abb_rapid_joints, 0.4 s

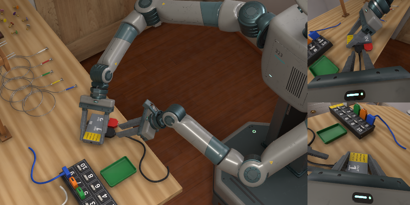R joints 68 62 -82 85 -80 34 -26, 750 -387 20, 56 45 -69, 62 -79 0, 70. L joints 52 -10 -65 82 -156 61 26, 646 -331 47, 50 -62 -61, -78 -63 0, 29. Torso joints 596. Camera 1209 586 1614, -38 -48 -79, -78 63 -1
T_ROB_R: MoveAbsJ [68.2,61.7,-82.1,84.8,-80.2,34.2,-26.4], vmax, fine, tool0;
T_ROB_R: g_MoveTo 69.6;
T_ROB_L: MoveAbsJ [52.2,-9.6,-65.5,82.1,-155.8,61.2,26.0], vmax, fine, tool0;
T_ROB_L: g_MoveTo 28.7;
Set_torso [596.3];

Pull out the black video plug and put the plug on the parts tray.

T_ROB_R: MoveAbsJ [68.2,61.6,-82.0,84.7,-80.1,34.3,-26.5], vmax, fine, tool0;
T_ROB_R: g_MoveTo 59.6;
T_ROB_L: MoveAbsJ [53.1,-10.7,-67.9,76.7,-155.3,56.6,26.6], vmax, fine, tool0;
T_ROB_L: g_MoveTo 25.8;
